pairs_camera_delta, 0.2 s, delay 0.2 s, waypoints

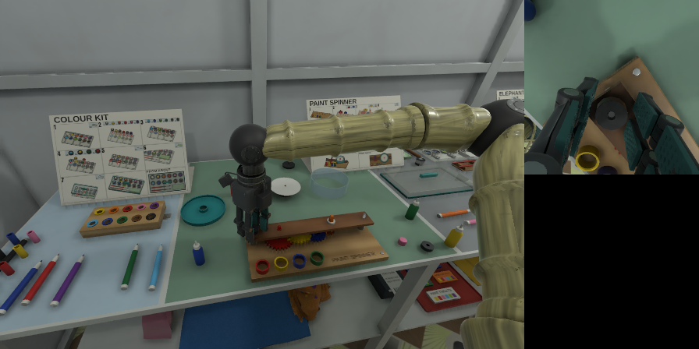R -24 135 583, 0 84 54, 68 -40 62, 39. Base. Camera 1305, 0 -84 -54

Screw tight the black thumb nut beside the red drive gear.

position x=+0 y=+0 z=+0 rotation rx=+0.0 ry=+0.3 rz=+0.2 | base forward=+0 left=+0 turn_left=+0.0
